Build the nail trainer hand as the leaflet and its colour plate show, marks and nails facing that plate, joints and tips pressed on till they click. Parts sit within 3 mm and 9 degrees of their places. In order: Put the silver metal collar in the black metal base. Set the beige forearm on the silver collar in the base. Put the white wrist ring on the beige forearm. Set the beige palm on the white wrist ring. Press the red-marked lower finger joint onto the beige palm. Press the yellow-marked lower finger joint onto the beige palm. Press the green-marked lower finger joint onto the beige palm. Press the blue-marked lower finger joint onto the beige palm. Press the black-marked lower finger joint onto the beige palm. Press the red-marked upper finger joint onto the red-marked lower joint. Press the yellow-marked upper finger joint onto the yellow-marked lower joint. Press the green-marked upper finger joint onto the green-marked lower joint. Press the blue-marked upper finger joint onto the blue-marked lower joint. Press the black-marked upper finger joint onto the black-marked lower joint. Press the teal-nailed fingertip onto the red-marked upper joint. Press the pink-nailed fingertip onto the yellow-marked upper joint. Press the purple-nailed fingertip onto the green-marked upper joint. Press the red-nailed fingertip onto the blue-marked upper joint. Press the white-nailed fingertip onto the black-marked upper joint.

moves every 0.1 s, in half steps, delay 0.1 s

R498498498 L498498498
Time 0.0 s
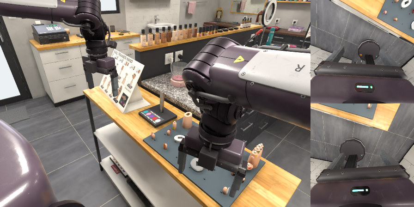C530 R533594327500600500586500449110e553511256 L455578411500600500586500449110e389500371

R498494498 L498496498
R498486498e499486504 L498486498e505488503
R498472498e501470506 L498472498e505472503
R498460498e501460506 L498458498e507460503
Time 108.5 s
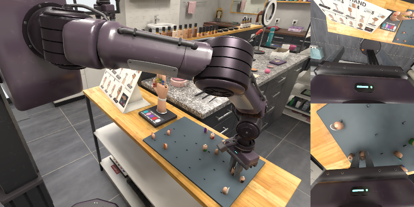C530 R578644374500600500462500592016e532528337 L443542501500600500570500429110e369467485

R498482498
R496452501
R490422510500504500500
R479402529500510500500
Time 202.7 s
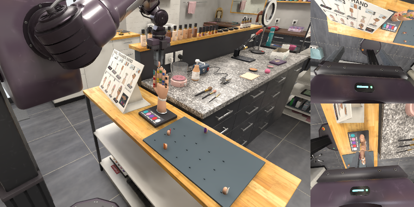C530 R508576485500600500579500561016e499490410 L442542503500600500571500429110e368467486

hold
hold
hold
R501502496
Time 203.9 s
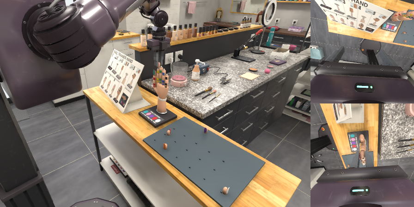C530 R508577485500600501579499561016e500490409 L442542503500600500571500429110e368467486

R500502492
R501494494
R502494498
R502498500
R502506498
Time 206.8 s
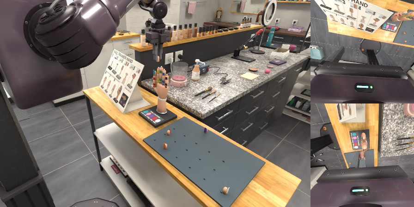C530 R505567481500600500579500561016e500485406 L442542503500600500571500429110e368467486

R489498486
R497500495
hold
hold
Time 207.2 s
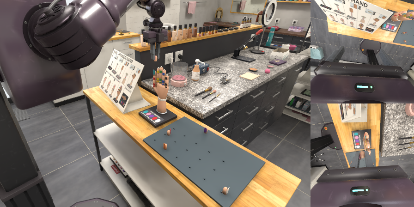C530 R504567480500600500579500561016e501484405 L442542503500600500571500429110e368467486

R510508508e485508517
R521520520
R519528521500498500500
R513532512
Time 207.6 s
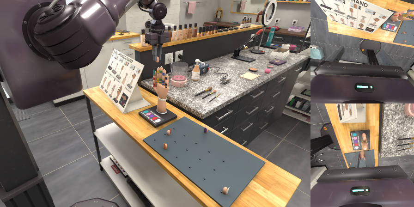C530 R507571484500600499579500561016e498487409 L442542503500600500571500429110e368467486

R505528503
R501520496502500500500
R500508492
hold
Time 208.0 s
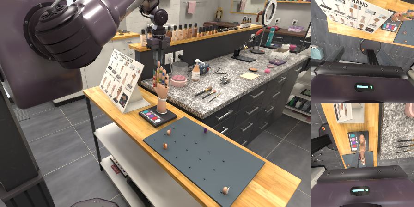C530 R508576485500600500579500561016e499490410 L442542503500600500570500429110e368467486

hold
hold
R500500498
hold
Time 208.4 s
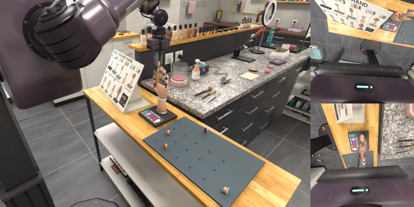C530 R507576485500600500579500561016e499490410 L442542503500600500571500429110e368467486

R499500496
R499502496
R499504496
R499508496
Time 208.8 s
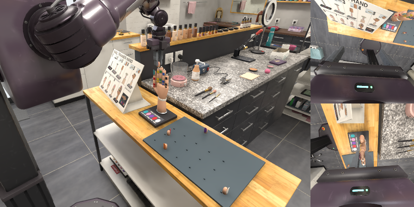C530 R507577485500600500579500561016e499490410 L442542503500600500571500429110e368467486

R501508496
R501508494
hold
hold
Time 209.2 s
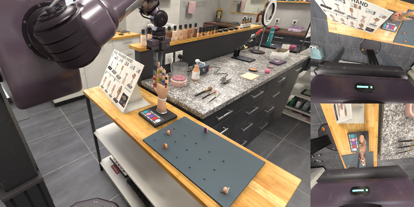C530 R507577485500600500579499561016e499491410 L442542503500600500571500429110e368467486

R501500494
R499494494
R498494492
R500496488
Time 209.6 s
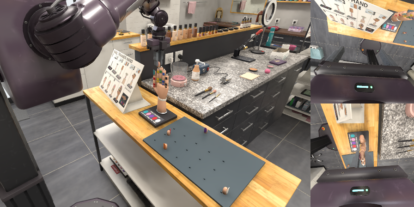C530 R508576485500600500579500561016e499490410 L442543503500600500571500429110e368467486

R500504488
R498510492
R499510494
hold
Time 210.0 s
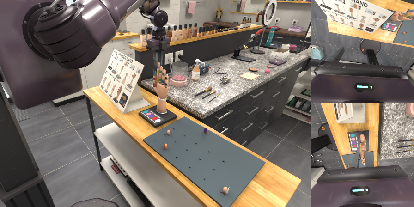C530 R507577484500600501579499561016e500490409 L442542502500600500571500429110e368467486

hold
hold
hold
R501500494
R501494494
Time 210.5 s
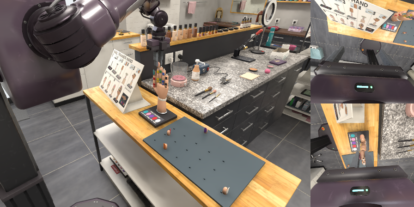C530 R507577484500600501579499561016e500490409 L442542503500600500571500429110e368467486

R504494499
R507496503
R504506501
R502512498
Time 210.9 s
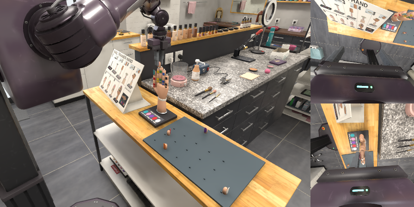C530 R509576485500600500579500561016e499491410 L442542503500600500570500429110e368467486

R501508496
hold
hold
hold
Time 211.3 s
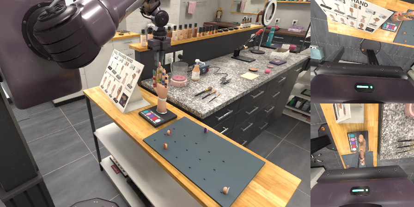C530 R509577485500600500579500561016e499491410 L442542502500600500571500429110e368467486

hold
R501484494
R498460492
R491448488
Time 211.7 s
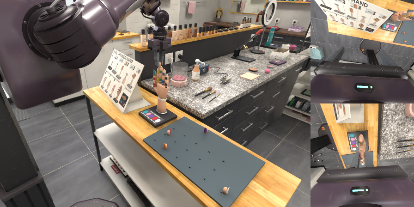C530 R509574485500600500579500561016e499489410 L442543503500600500571500429110e368467486

R482456481
R477476478
R479492478
R487500486
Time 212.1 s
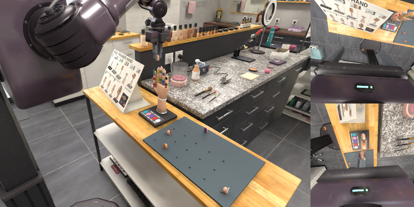C530 R505567482500600500579499561016e500485406 L442542502500600500570500429110e368467486

R497500495
hold
hold
R511510504
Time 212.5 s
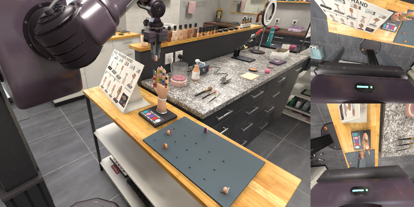C530 R504567482500600500579500561016e500485406 L442542503500600500571500429110e368467486

R523520512
R520528510
R511530506e493518514
R504528499
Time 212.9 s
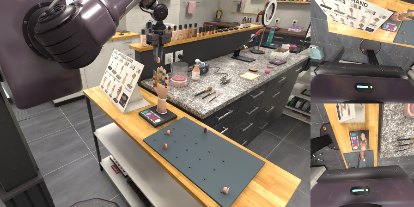C530 R508572484500600500579500561016e499489409 L442542503500600500571500429110e368467486

R499518496
R499508494
hold
hold
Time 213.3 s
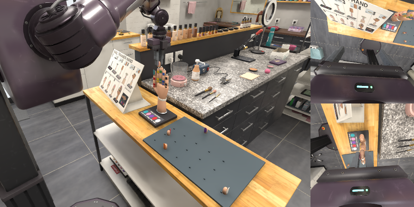C530 R508576484500600500579500561016e499490409 L442542503500600500571500429110e368467486

hold
R501502496
R501504496
R501508496
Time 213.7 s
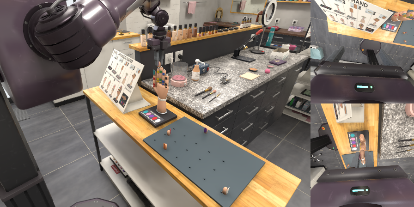C530 R508576484500600500579500561016e500490409 L442542503500600500571500429110e368467486

R501510496
hold
hold
hold
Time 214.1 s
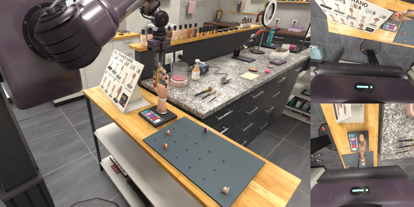C530 R508577485500600500579500561016e500490410 L442542503500600500571500429110e368467486

R501510494
R499514494
R499518494
R501520494
hold
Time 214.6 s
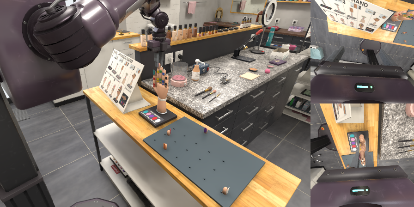C530 R508579485500600501579499561016e500491410 L442542502500600500571500429110e368467486

R501512494
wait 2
R500506492498500500513
R500500492
hold
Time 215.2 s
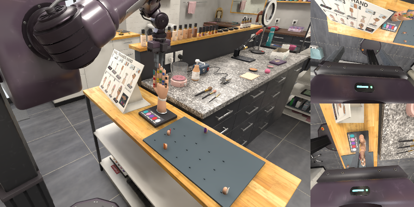C530 R508579484500600500579500561016e500491410 L442542503500600500571500429110e368467486

R499500494
hold
R499490494
R499462496
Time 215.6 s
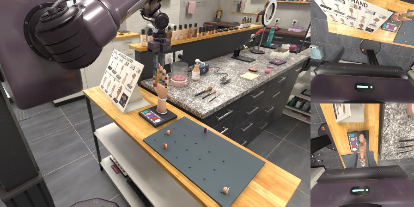C530 R508579484500600500579500561029e500491410 L442542503500600500570500429110e368467486

R503440493
R525456474500498500500
R549490453500496500500
R571528438500494500500
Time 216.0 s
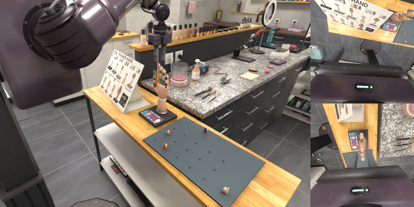C530 R512570481500600500578500562029e503486405 L441542503500600500571500429110e368467486

R581554430500492502500e556514456
R583568428500492502500e556524456
R579568430500492500500e555538458
R576566431500492498500e555554458
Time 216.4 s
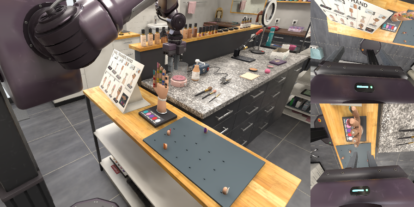C530 R530582467499600500575500567029e516491394 L442542502500600500571500429110e368467486

R576564431500492498500e548554457
R579566428500492500500e541554461
R581566430500492500500e535556462
R579566430500492500500e528554468
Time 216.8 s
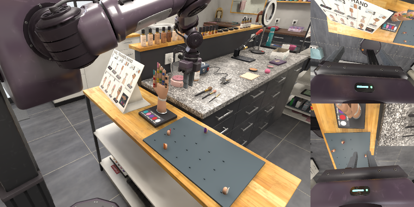C530 R547597452500600500570500571029e526503384 L442542503500600500571500429110e368467486

R578568433502492500500e523558473
R567578441502492498500e516562480
R553586450500494498500e509570496
R532584469
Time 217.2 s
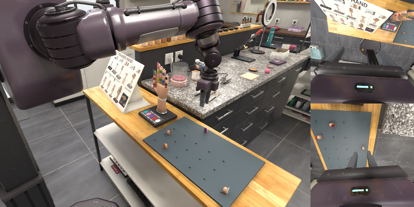C530 R563614438500600500566500575029e530516378 L442542502500600500571500429110e368467486

R513576485
R499558496
R498538498
R498518498
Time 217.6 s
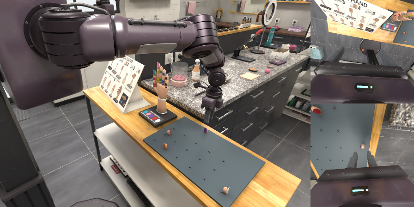C530 R567629436500600500565500576029e529524381 L442542503500600500571500429110e368467486

hold
hold
hold
hold
R496496501
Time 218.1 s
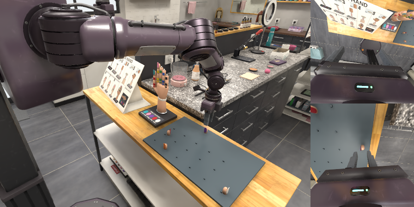C530 R567631436500600500565500576029e529525381 L442542502500600500571500429110e368467486

R496496503
hold
hold
R497498496
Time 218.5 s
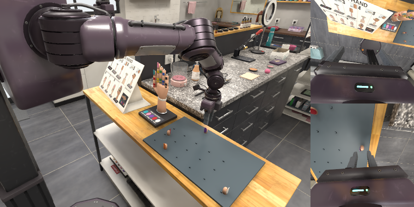C530 R567631436500600500565500576029e528525381 L442542502500600500571500429110e368467486

hold
R497508496
R495528497500504500500
R495544497
R496548499500502500500
